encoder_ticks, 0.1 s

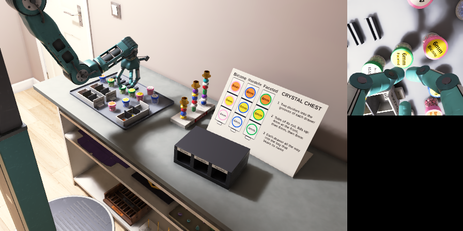R joints 5 18 90 31 -81 134, 522 21 940, -1 3 -100, -71 -70 -1, 33, tips 0 -10 152, 9 5 152, -47 27 152. Torso joints 805. Base. Camera -388 -1073 1728, 62 54 -57, 68 -74 3
2107,2248,3071,2404,1127,3567,33,0,-10,152,9,5,152,-47,27,152,805,0,0,2048

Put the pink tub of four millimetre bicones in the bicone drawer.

2119,2332,2932,2326,1245,3672,32,0,-10,152,9,5,153,-47,27,152,805,0,0,2048
